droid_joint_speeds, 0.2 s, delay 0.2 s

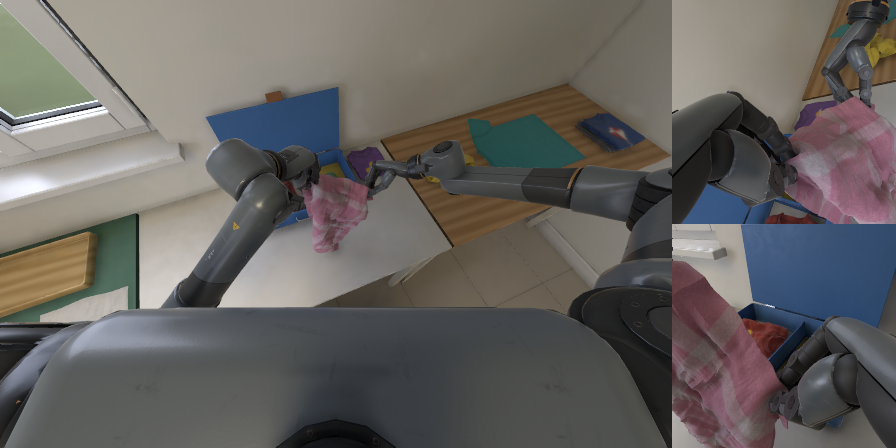R joints 55 67 -92 91 -19 29 130, 501 -95 231, -39 52 -76, 80 60 0, 0, tips 16 39 124, 24 49 125, 6 47 125, -13 48 121. L joints 4 23 -34 141 9 -85 19, 447 66 343, 14 -7 -99, -87 47 -15, 0, tips 18 -44 121, 25 -58 123, 6 -52 126, -13 -50 121. Torso joints 825. Base. Head 0 63. Camera 114 0 780, 45 0 -89, 0 -100 0

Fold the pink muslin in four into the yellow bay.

[0.13, 0.22, -0.08, 0.30, -0.14, -0.38, 0.21, 1.00, 0.000, 0.000, 0.000, 0.000, 0.000, 0.000, 0.000, 0.000, 0.000, 0.000, 0.000, 0.000, -0.15, -0.13, -0.16, -0.05, -0.56, -0.02, 0.43, 1.00, 0.000, 0.000, 0.000, 0.000, 0.000, 0.000, 0.000, 0.000, 0.000, 0.000, 0.000, 0.000, 0.000, 0.000, 0.000, 0.00, 0.00, 0.00]
